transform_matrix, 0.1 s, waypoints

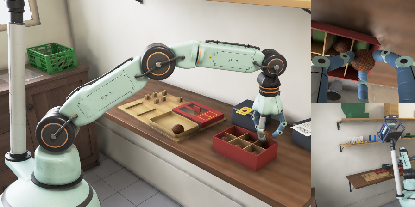R 501 -403 96, 1 -1 -100, -28 -96 0, 35, tips 0 -26 146, 24 14 146, -20 11 146. Base. Camera -412 -925 675, 59 70 -41, 75 -66 -5
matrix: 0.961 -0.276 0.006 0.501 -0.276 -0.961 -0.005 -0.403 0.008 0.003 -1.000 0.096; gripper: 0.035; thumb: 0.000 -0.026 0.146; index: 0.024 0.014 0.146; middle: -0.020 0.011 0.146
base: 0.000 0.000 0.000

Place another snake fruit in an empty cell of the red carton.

matrix: 0.961 -0.276 0.006 0.501 -0.276 -0.961 -0.004 -0.402 0.007 0.002 -1.000 0.071; gripper: 0.022; thumb: 0.000 -0.020 0.144; index: 0.015 0.009 0.142; middle: -0.012 0.006 0.142
